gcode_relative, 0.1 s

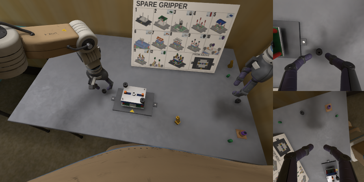R 303 -394 218, 0 0 -100, -85 52 0, 27, tips 0 -22 145, 0 22 146. L 448 135 53, -1 0 -100, 15 99 0, 36, tips 0 26 146, 0 -26 146. Base. Head -5 60. Camera 87 -8 624, 50 -4 -87, -8 -100 0

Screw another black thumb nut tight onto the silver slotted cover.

T1 G91 G1 X0.0 Y0.0 Z0.0 A0.0 B0.0 C0.0 S27.1
T2 G91 G1 X0.0 Y0.0 Z0.0 A0.0 B0.0 C0.0 S35.7
